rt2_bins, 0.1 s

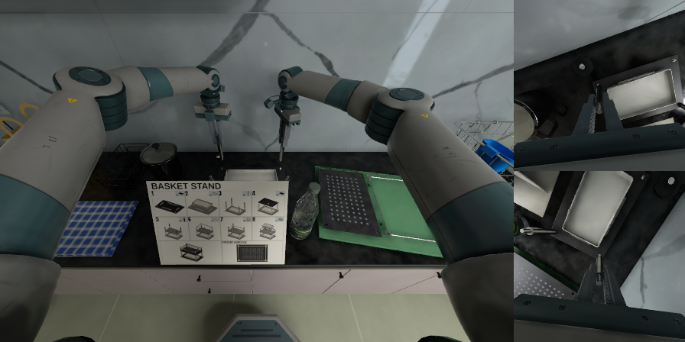R 783 -115 1038, 0 0 -100, 94 34 0, 17. L 792 165 1039, 0 0 -100, -17 -98 0, 17. Base. Head 0 46. Camera 139 0 1530, 69 0 -72, 0 -100 0

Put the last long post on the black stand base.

0 129 127 120 128 128 128 255 128 129 119 128 128 128 255 128 128 128 128 128
